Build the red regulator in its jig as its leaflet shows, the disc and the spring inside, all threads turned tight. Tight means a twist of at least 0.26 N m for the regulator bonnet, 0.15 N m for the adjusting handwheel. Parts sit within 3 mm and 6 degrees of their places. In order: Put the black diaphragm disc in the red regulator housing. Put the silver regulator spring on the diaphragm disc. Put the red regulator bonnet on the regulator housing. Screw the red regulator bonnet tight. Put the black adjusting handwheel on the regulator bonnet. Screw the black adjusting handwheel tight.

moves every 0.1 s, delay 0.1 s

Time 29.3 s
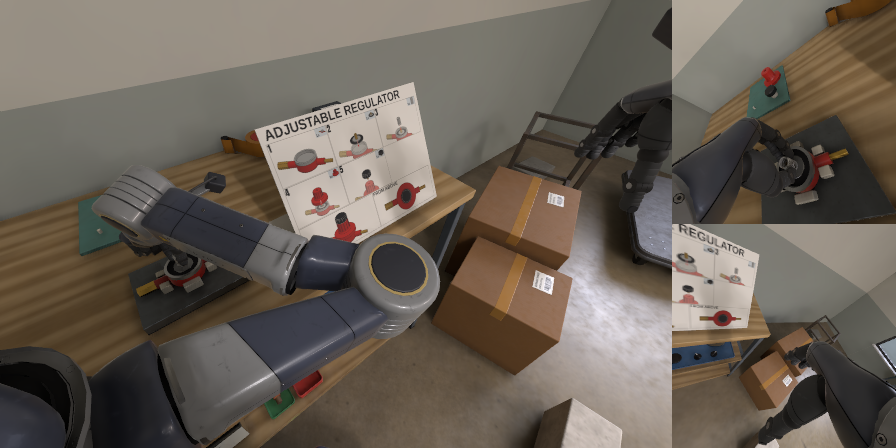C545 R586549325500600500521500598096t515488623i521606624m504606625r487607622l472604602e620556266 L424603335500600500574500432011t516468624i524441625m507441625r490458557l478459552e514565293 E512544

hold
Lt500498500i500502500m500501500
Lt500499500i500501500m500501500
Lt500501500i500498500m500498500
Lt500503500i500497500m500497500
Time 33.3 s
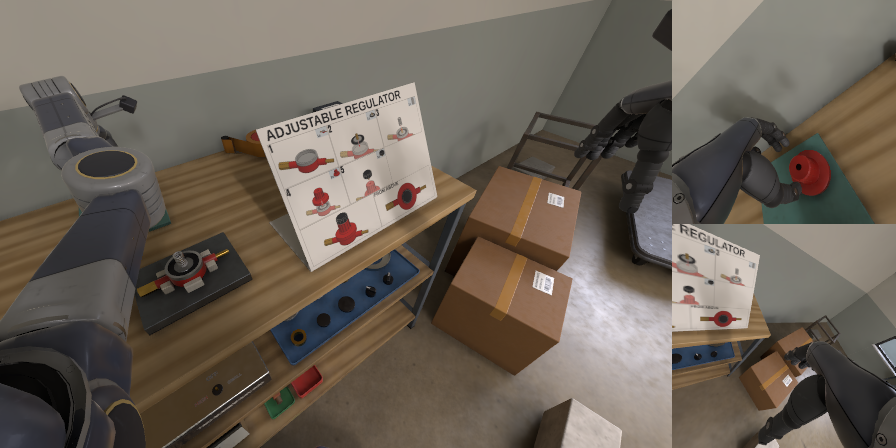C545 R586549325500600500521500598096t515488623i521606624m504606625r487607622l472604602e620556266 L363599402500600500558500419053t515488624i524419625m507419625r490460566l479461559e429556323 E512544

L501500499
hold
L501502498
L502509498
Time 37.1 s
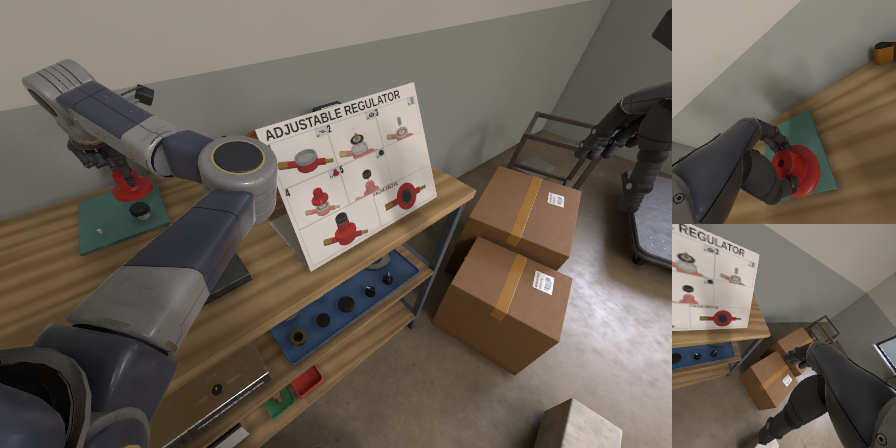C545 R586549325500600500521500598096t515488623i521606624m504606625r487607622l472604602e620555266 L388586375500600501574501433033t515480624i524432625m507430625r490459557l478459551e473552323 E512544

L519499478499495500500
L512501485r500498499
L505501492500499499500
hold
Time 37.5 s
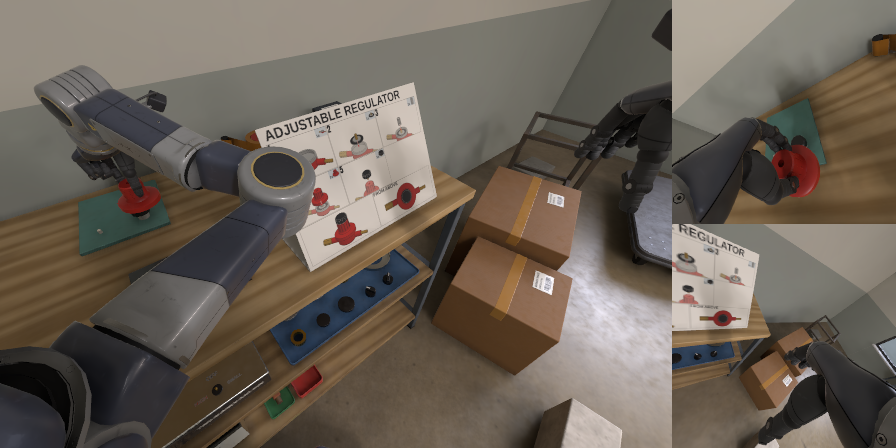C545 R586549325500600500521500598096t515488623i521606624m504606625r487607622l472604602e620556266 L394586368500600501577500437033t515480624i524432625m507430625r490457556l478458551e481554320 E512544

L499499499
L499499499499500500500
hold
hold
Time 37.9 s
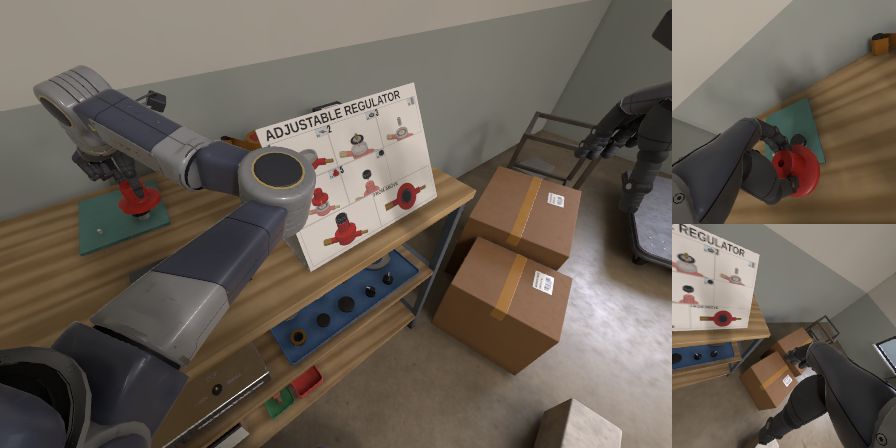C545 R586549325500600500521500598096t515488623i521606624m504606625r487607622l472604602e620556266 L394586368500600500577500437033t515480624i524432625m507430625r490457556l478458551e481554320 E512544

hold
R500498499
R500497499
R499495499e500495501 Le501498499
R499493499e500493500 Le501496500
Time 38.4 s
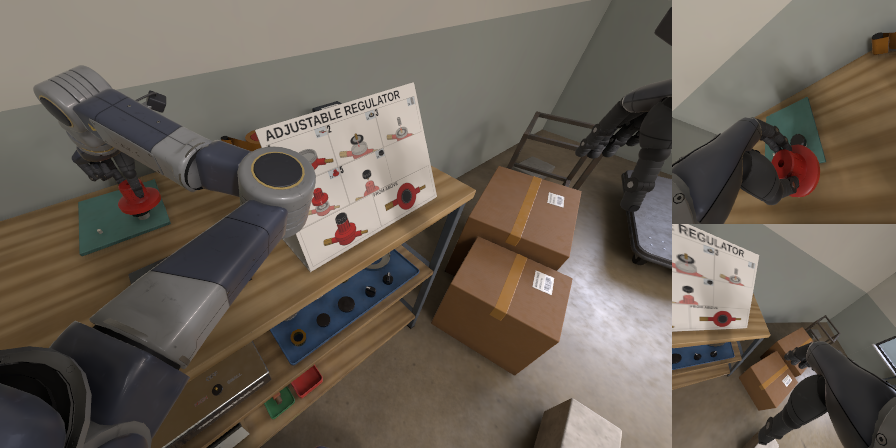C545 R586548325500600500521500598096t515488623i521606624m504606625r487607622l472604602e620555266 L394587368500600500577500437033t515480624i524432625m507430625r490457556l478458551e481554320 E512544

R500492498e500493501 L500499499e502496499
R500491498e500492501 L500500499e502497499
R500489499e500490501 Le502497499
R499488499e500488501 Le501495499
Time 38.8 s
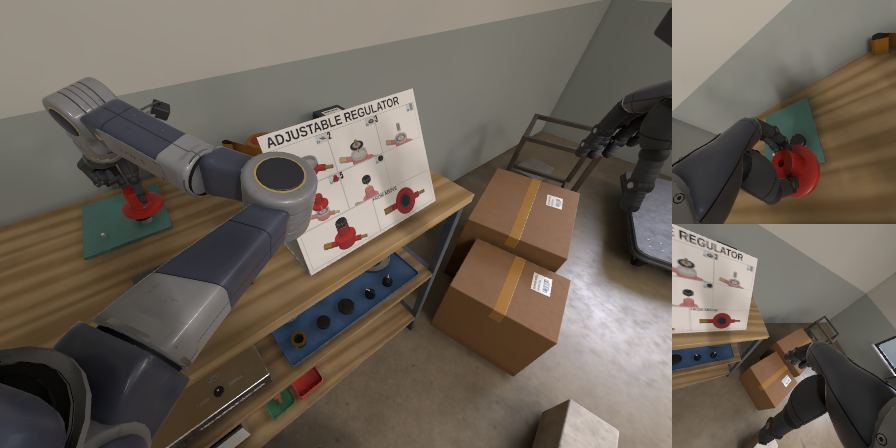C545 R586549325500600500521500598096t515488623i521606624m504606625r487607622l472604602e620556266 L394591368500600500577500437033t515480624i524432625m507430625r490457556l478458551e481557320 E512544

R499487499e500488500 Le502495500
R500485499e500486501 Le502494499
R500484498e500485501 Le502494500
R499483498e500484501 Le502493500
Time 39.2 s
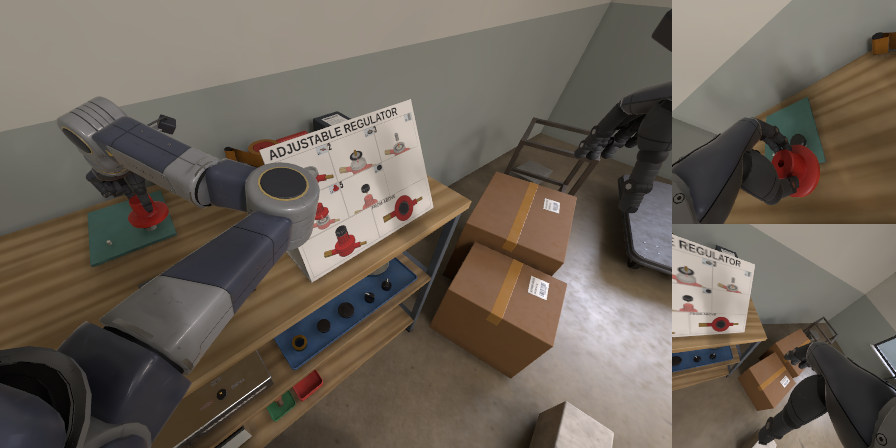C545 R586550325500600500521500598096t515488623i521606624m504606625r487607622l472604602e620556266 L394598368500600500577500437033t515480624i524432625m507430625r490457556l478458551e482561320 E512544

R499482499e500483501 Le502493499
R499480499e500481501 Le502491499
R500480499e500481500 Le501491499
R500480498e500481501 L499500499e501492499
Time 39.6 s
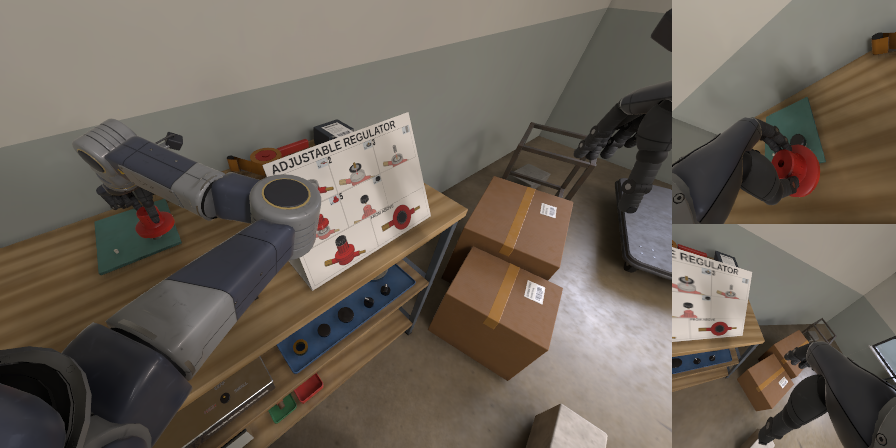C545 R586549325500600500521500598096t515488623i521606624m504606625r487607622l472604602e620556266 L394606368500600500577500437033t515480624i524432625m507430625r490457556l478458551e483564320 E512544

R500478498e499480501 Le501491498
R499478499e500479501 Le501490498
R499478499e500478500 Le501490498
R500478499e500478501 L500499499501500500500e501490498
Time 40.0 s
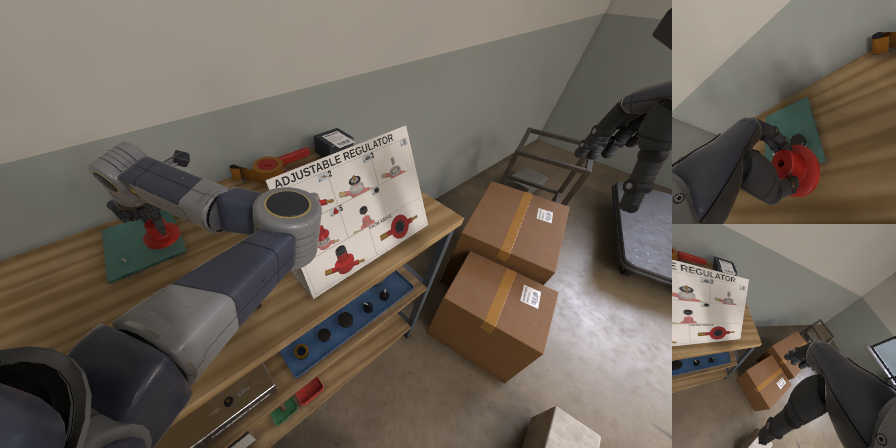C545 R586549325500600500521500598096t515488623i521606624m504606625r487607622l472604602e620555266 L394616368500600500577500437033t515480624i524432625m507430625r490457556l478458551e483570319 E512544

R500477499e499478501 Le500490498
R499477498e499478501 Le500491498
R499477498e499478501 Le499492498
R500477499e499479502 Le499491498
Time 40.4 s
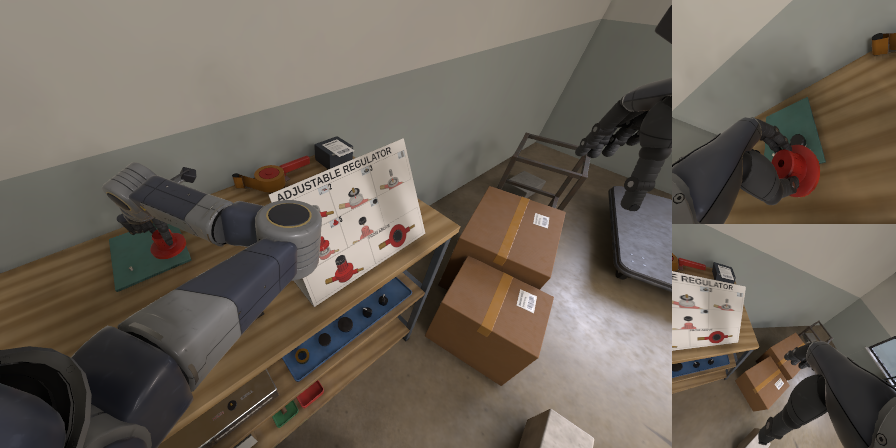C545 R586548325500600500521500598096t515488623i521606624m504606625r487607622l472604602e620555266 L394625368500600500577500437033t515480624i524432625m507430625r490457556l478458551e483574318 E512544

R500477499e499479502 Le499490498
R499479498e500480501 Le499490498
R499479498e500480501 Le498491498
R500480499e500481500 Le498491498
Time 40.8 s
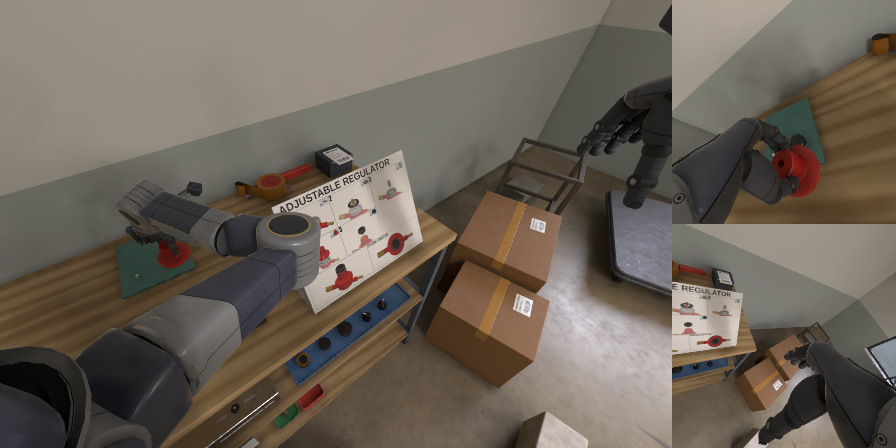C545 R586547325500600500521500598096t515488623i521606624m504606625r487607622l472604602e620554266 L394635368500600500577500437033t515480624i524432625m507430625r490457556l478458551e482579317 E512544

R500481499e500482500 Le498491498
R500481498e500482501 Le498491498
R499481498e500482501 Le498490498
R499482499e500483501 Le498490498
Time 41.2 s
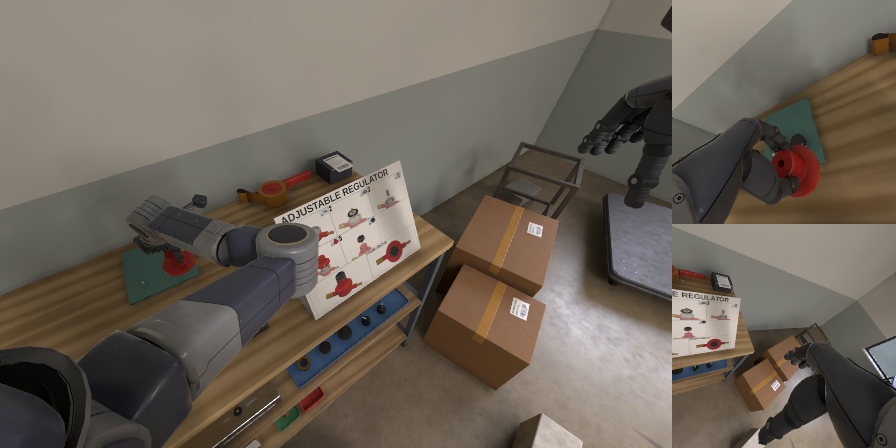C545 R586547325500600500521500598096t515488623i521606624m504606625r487607622l472604602e620554266 L394643368500600500577500437033t515480624i524432625m507430625r490457556l478458551e482583316 E512544

R500483499e500484501 Le498491497
R500484498e500484500 Le497490497
R499486498e501485499 L500498499e497490498
R499487499e500487500 Le498492498
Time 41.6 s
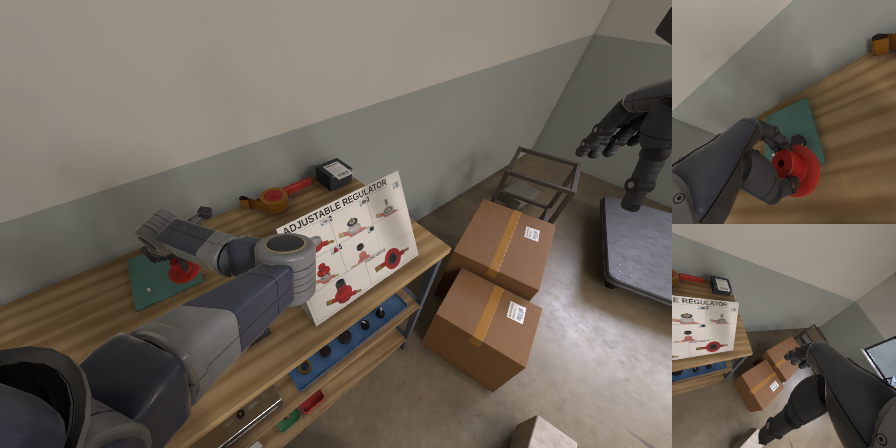C545 R586549325500600500521500598096t515488623i521606624m504606625r487607622l472604602e620556265 L394651368500600500577500437033t515480624i524432625m507430625r490457556l478458551e480587315 E512544

R500488499e499489501 Le498494498
R500489498e499490501 Le498494499
R499491498e500492501 Le498495499
R499492498e499494502
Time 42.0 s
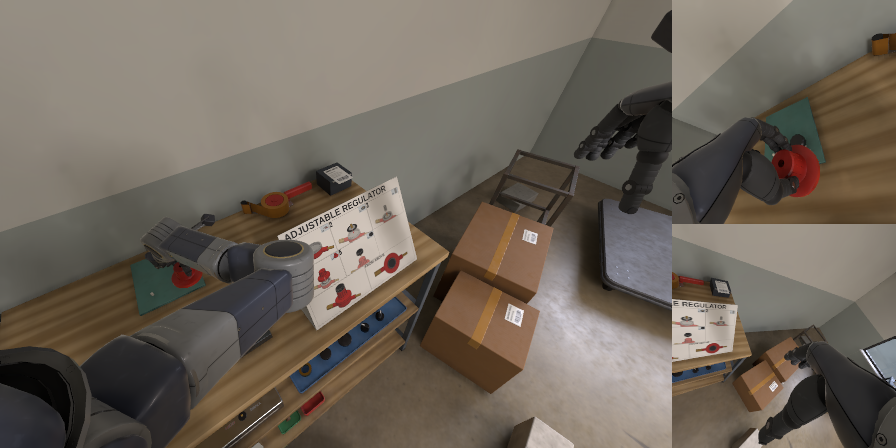C545 R586549325500600500521500598096t515488623i521606624m504606625r487607622l472604602e620556265 L394656368500600500577500437033t515480624i524432625m507430625r490457556l478458551e480590314 E512544

R500494499e499493501
R500495499
hold
hold
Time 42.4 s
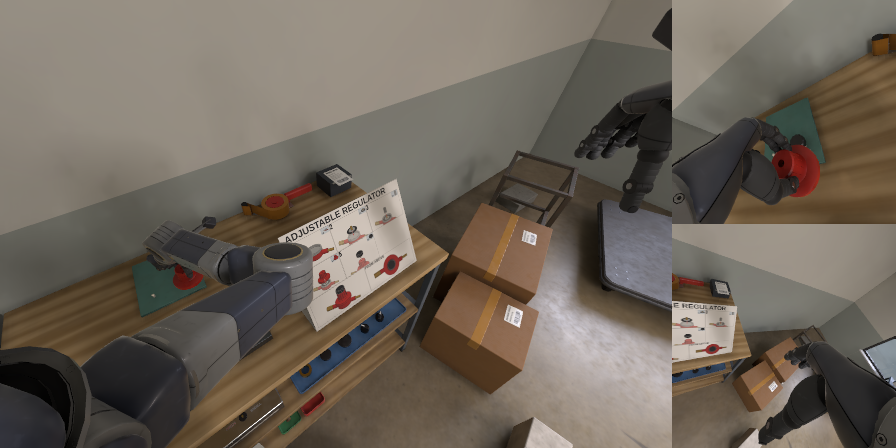C545 R586549325500600500521500598096t515488623i521606624m504606625r487607622l472604602e620555265 L394657368500600500577500437033t515480624i524432625m507430625r490457556l478458551e479590314 E512544

hold
L503498495
L508498489
L515498483500501500500
L520498477499502501500
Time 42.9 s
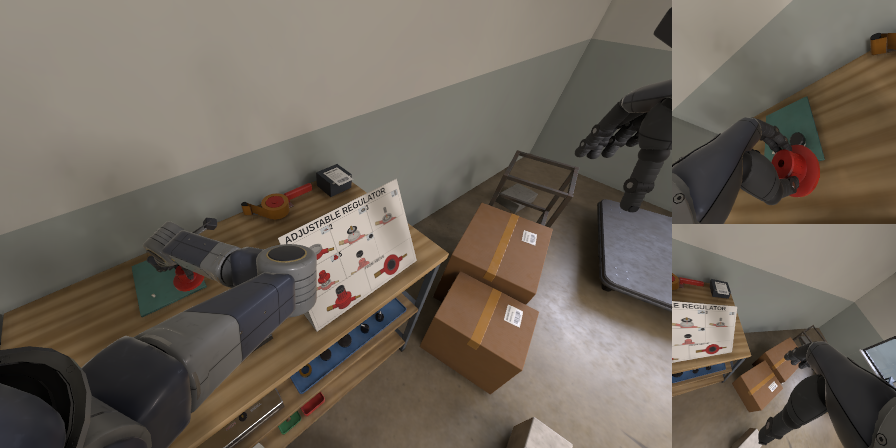C545 R586549325500600500521500598096t515488623i521606624m504606625r487607622l472604602e620555265 L397657365500600500577500437033t515480624i524432625m507430625r490457556l478458551e484591311 E512544

L526499471500502500500e528502480
L529500467
L528500468500501500500
L525501472499502500500t504470491m499515494
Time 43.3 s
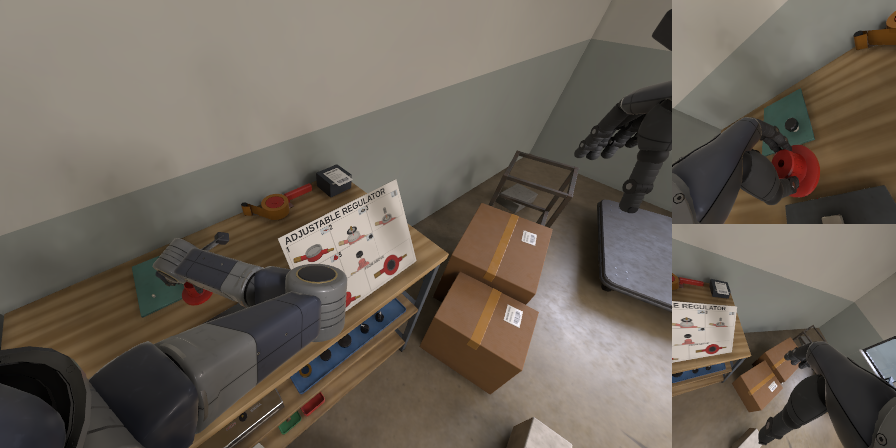C545 R586549325500600500521500598096t515488623i521606624m504606625r487607622l472604602e620556265 L408658353500600501576501435033t515480624i524432625m507430625r490457556l478458551e497594300 E512544

L519503478
L512504484
R498499499 L506502492
hold
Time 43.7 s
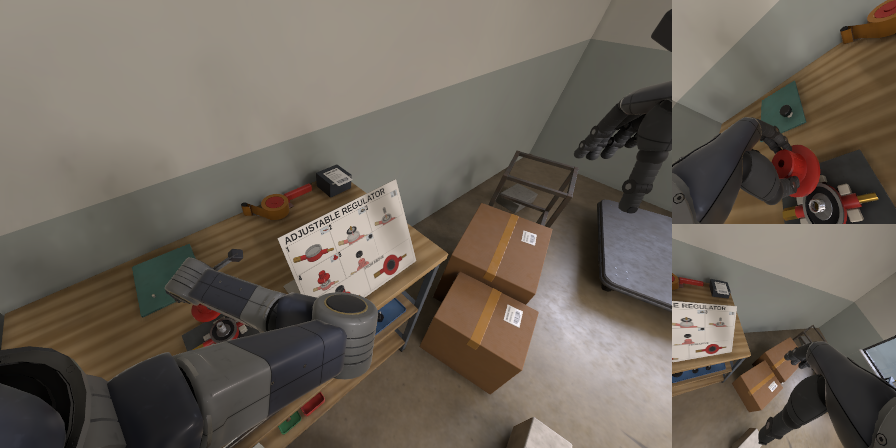C545 R586549325500600500521500598096t515488623i521606624m504606625r487607622l472604602e620556266 L416659344499600500575500434033t515480624i524432625m506431625r490457556l478458551e503595293 E512544

hold
hold
L506500492
L512501485500501500500e511497487
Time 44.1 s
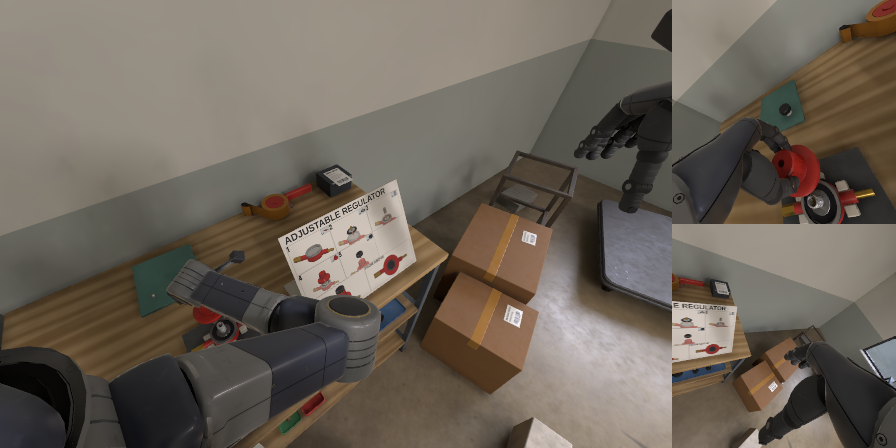C545 R586549325500600500521500598096t515488623i521606624m504606625r487607622l472604602e620556265 L417659344500600500575500434033t515480624i524432625m506431625r490457556l478458551e504595291 E512544

L513501484
L513503485
L511505487
L507506490
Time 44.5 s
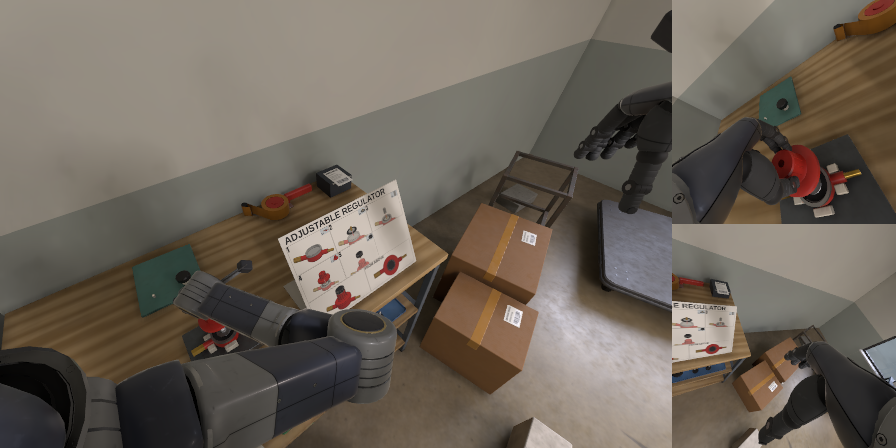C545 R586549325500600500521500598096t515488623i521606624m504606625r487607622l472604602e620556266 L423661338500600500574500433033t515480624i524432625m506431625r490457556l478458551e509595284 E512544

L503509495
L500510498
L499508499
L499506499
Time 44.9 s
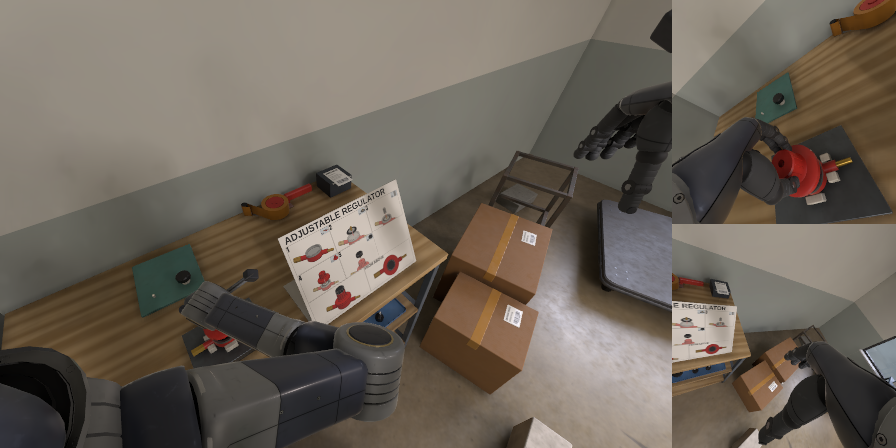C545 R586549325500600500521500598096t515488623i521606624m504606625r487607622l472604602e620556266 L425664336500600500574500433033t515480624i524432625m506431625r490457556l478458551e509596282 E512544

hold
hold
L499500499
hold
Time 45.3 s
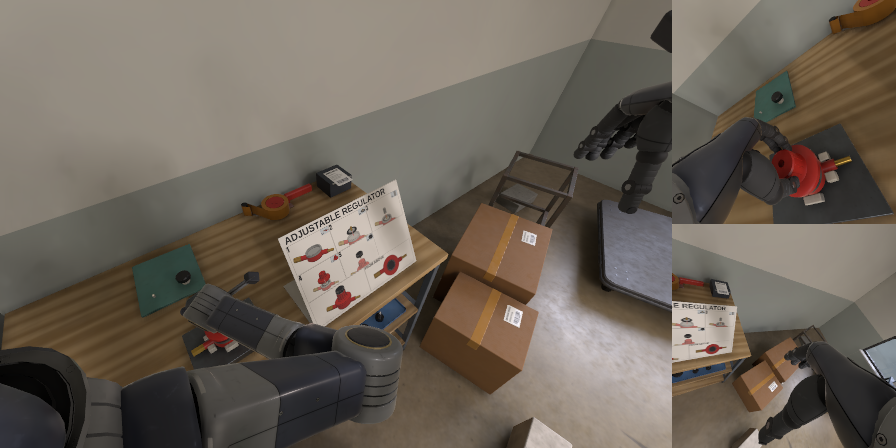C545 R586549325500600500521500598096t515488623i521606624m504606625r487607622l472604602e620556266 L425666336500600500574500433033t515480624i524432625m506431625r490457556l478458551e509597282 E512544

hold
L499503498
L500506498
L500507498
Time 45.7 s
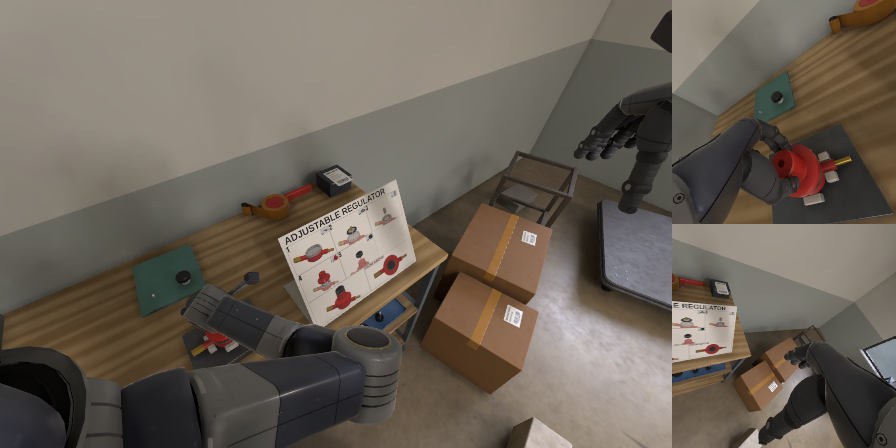C545 R586549325500600500521500598096t515488623i521606624m504606625r487607622l472604602e620556266 L425667336500600499574500433033t515480624i524432625m506431625r490457556l478458551e509597281 E512544

L499507498
L499506499
L499505499
hold
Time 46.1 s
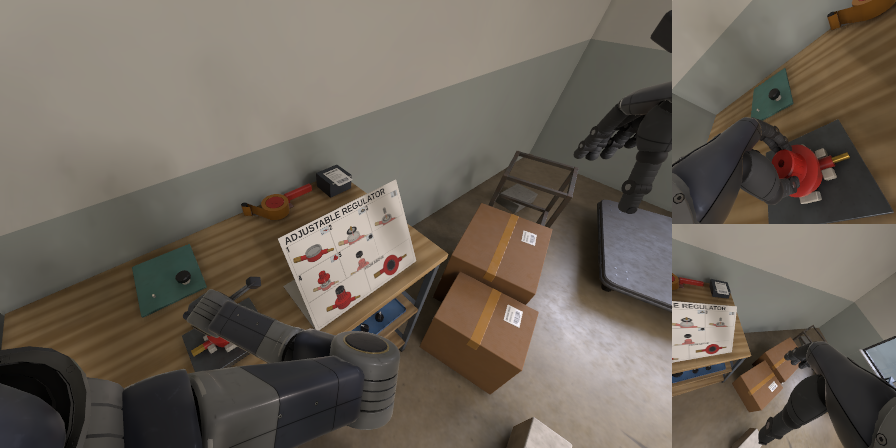C545 R586549325500600500521500598096t515488623i521606624m504606625r487607622l472604602e620556266 L425670335500600499574500433033t515480624i524432625m506431625r490457556l478458551e508599281 E512544

hold
L500501498500518500500
L500501499500537500500t502470491m499514495e467559458
L500501499500547499500
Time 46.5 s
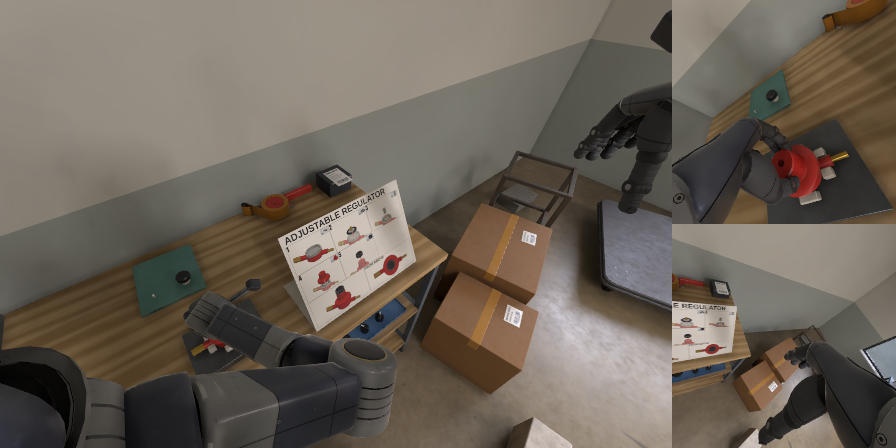C545 R586550325500600500521500598096t515488623i521606624m504606625r487607622l472604602e619556265 L424670335499600499560500420033t516479624i524432625m506431625r490457556l478458551e501612271 E512544

L500501499500550499500
L500501499500544499500
L500501498500533499500
L500500499501526500500
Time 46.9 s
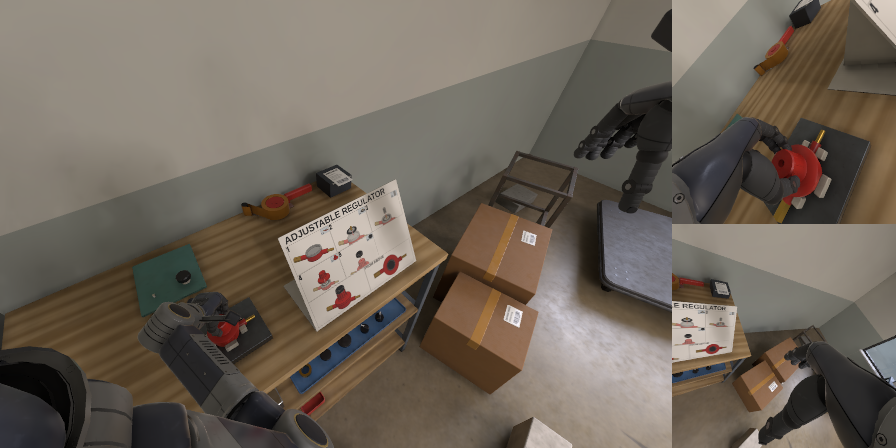C545 R586549326500600500521500598096t515488623i521606624m504606625r487607622l472604602e620556266 L425670336500600499498499400033t516479624i524432625m505431625r490457556l478458551e477630260 E512544

L500500499501525500500e459513490
L500501497500525499500t500470491e470507503
L500502497500524499500
L500501498500524499500
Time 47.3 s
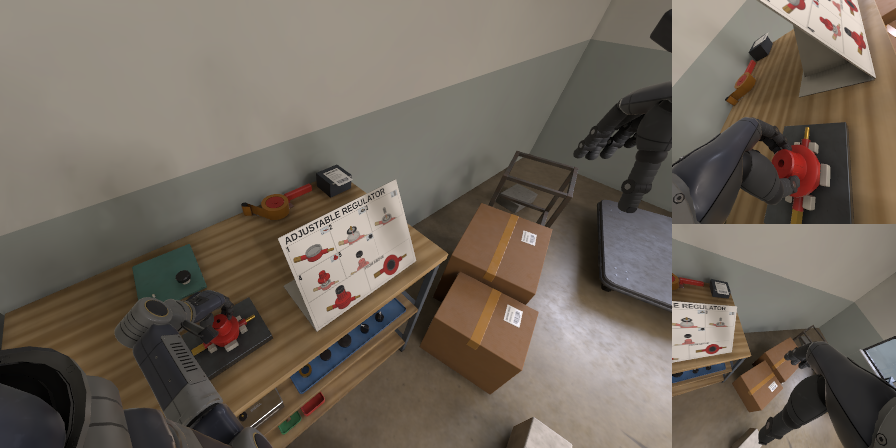C545 R586549326500600500521500598096t515488623i521606624m504606625r487607622l472604602e620556266 L426670335500600500461500408033t515479624i524432625m505430625r490457556l478458551e465633262 E512544

L500501498500524500500
L500501498500527500500
L499501498500538500500
L499501498500542500500
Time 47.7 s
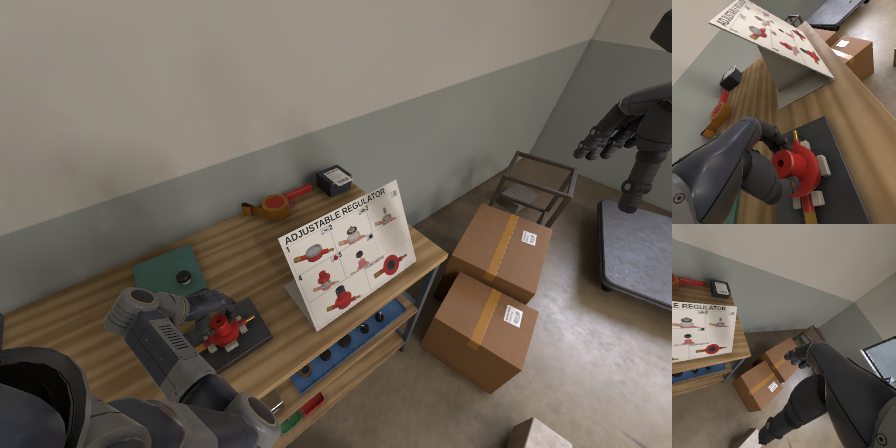C545 R586549326500600500521500598096t515488623i521606624m504606625r487607622l472604602e620556266 L426670335500600500427500431033t514479624i524432625m505431625r490457556l478458551e461630276 E512544

L498501498500530500500
L499500498499516500500
L499500498499511500500e497496511
L499501498500510500500
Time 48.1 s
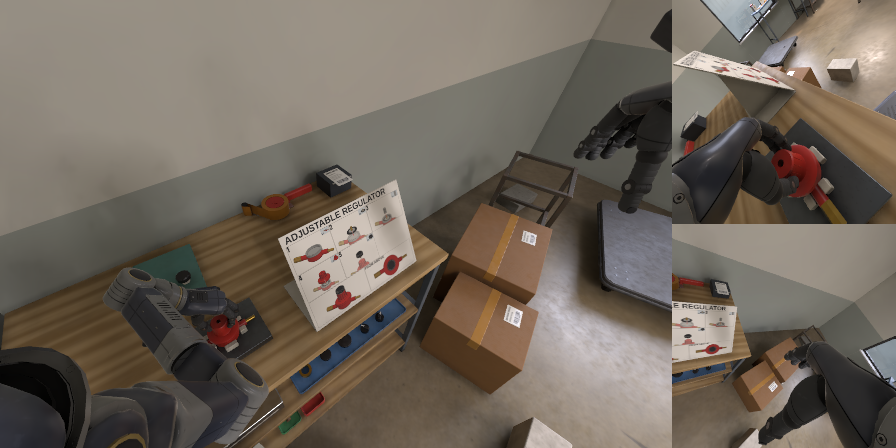C545 R586549325500600500521500598096t515488623i521606624m504606625r487607622l472604602e620556266 L425670334499600500406499465033t514479624i524432625m505430625r490457556l478458551e457628283 E512544

L499501499500509500500
L499500499500510500500
L499500499500510500500
L499501499500510500500e490500500
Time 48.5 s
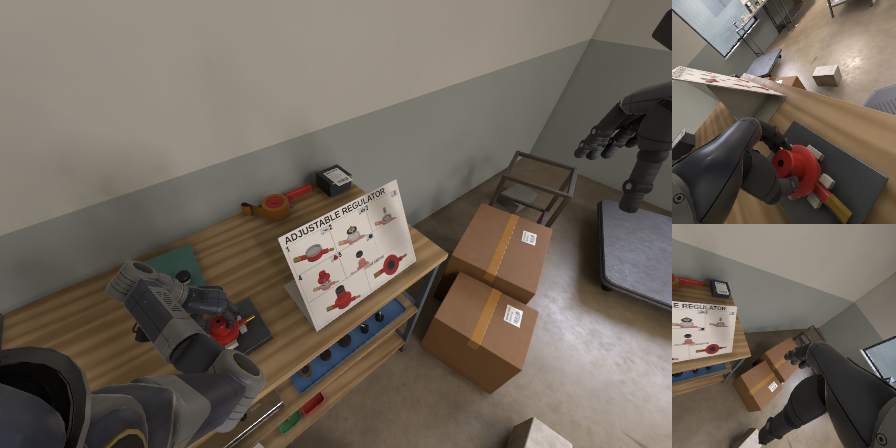C545 R586549325500600500521500598096t515488623i521606624m504606625r487607622l472604602e620556266 L425670334500600500402500480033t514479624i524432625m505430625r490457556l478458551e455626286 E512544

L498500500500510500500e481504492
L498500499500510500500e473507484
L499500499500512500500e469506483
L500500499500514500500e468502487
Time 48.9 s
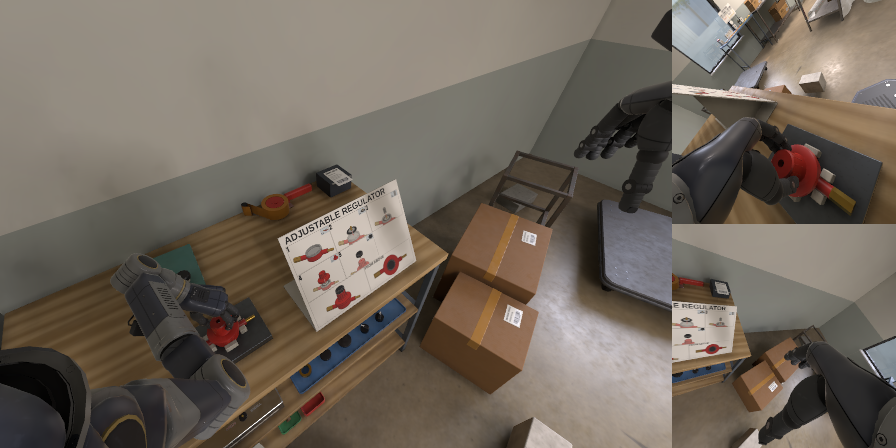C545 R586549325500600500521500598096t515488623i521606624m504606625r487607622l472604602e620556266 L425670334499600500400499496033t514479624i524432625m505430625r490457556l478458551e444629280 E512544

L499500499500516499500e469498491
L499501499500516499500e471496495
L500501499500516500500e474494497
L500500499500516500500e476493499
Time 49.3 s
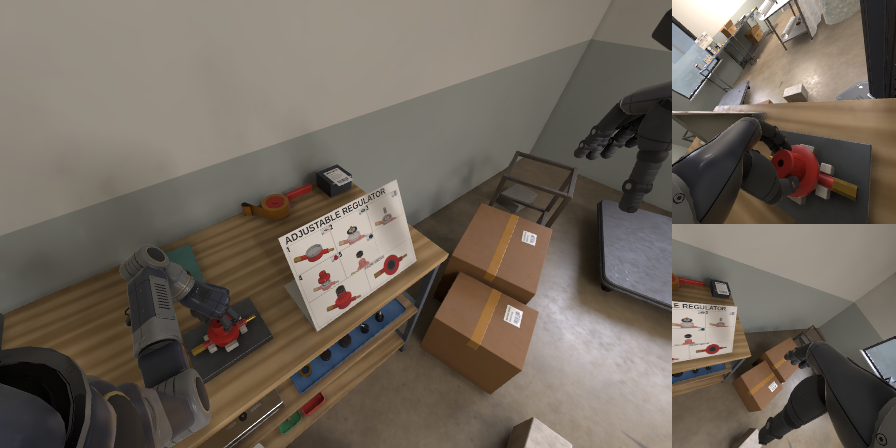C545 R586549325500600500521500598096t515488623i521606624m504606625r487607622l472604602e620556266 L425670334500600500402500520033t514479624i524432625m505430625r490457556l478458551e432627277 E512544

L500500499501521499500t501471491e473489503
L500500499500528499500e468484507
L499501499500532500500e468480512
L499501498500525500500e478484510
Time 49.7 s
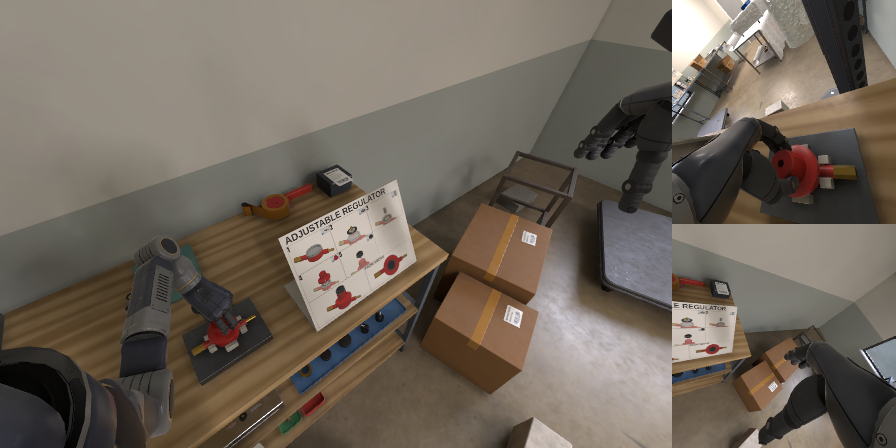C545 R586549325500600500521500598096t515488623i521606624m504606625r487607622l472604602e620556266 L425670334500600500416500554033t514479624i524432625m505430625r490457556l478458551e419621280 E512544

hold
L500500499500502500500
hold
Lt502472492i499513496
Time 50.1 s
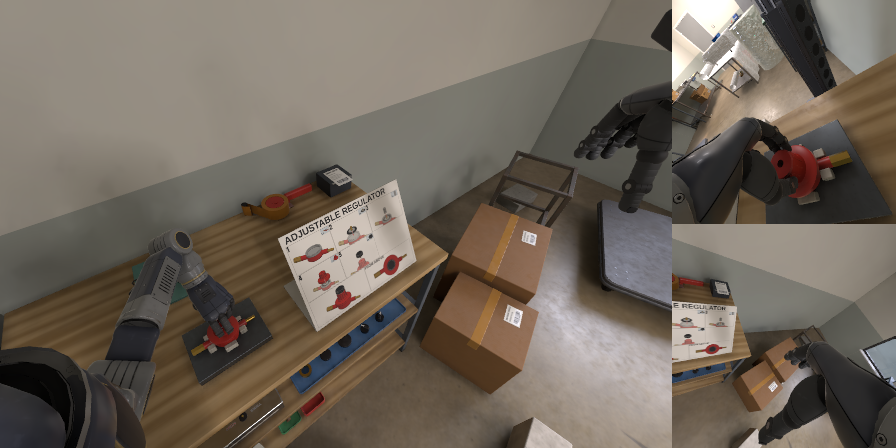C545 R586549325500600500521500598096t515488623i521606624m504606625r487607622l472604602e620556266 L424670334500600500426500567033t513479624i524432625m505430625r490457556l478458551e416619280 E512544

L500501498t501486497i499506499m500507498
Lt500501500i500499500m500500501
Lt500501500i500498500m500498500
L500501499t500502500i500497500m500497500
Lt500503500i500496500m500496500
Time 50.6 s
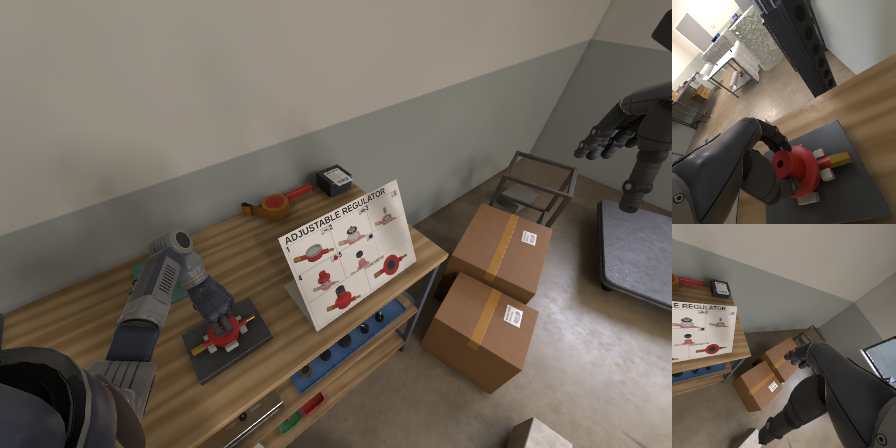C545 R586549325500600500521500598096t515488623i521606624m504606625r487607622l472604602e620556266 L424671334500600500425500567037t513482624i524431625m505429625r490457556l478458551e416619280 E512544

Lt501505500i500493500m500494500r500502502l500501501
Lt501503500i500494500m501495500r500501504l500501503
Li500495500r500502507l501503504
Lt501499500l501501506
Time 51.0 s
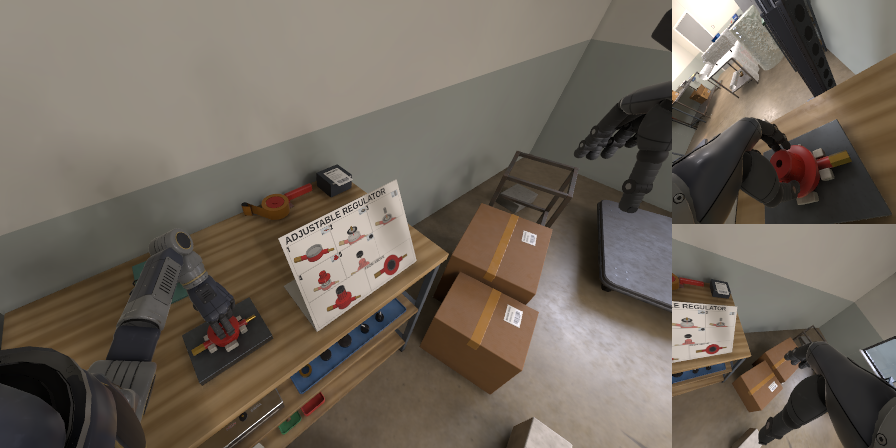C545 R586549325500600500521500598096t515488623i521606624m504606625r487607622l472604602e620556266 L425671334500600500426500567047t514486624i524424625m506423625r490458558l478460553e416619281 E512544

Lr500501503l500500504
L500499499500486500500r500500502l500500503
L501499499500464500500r500500502l500500502
L501500499500451500500
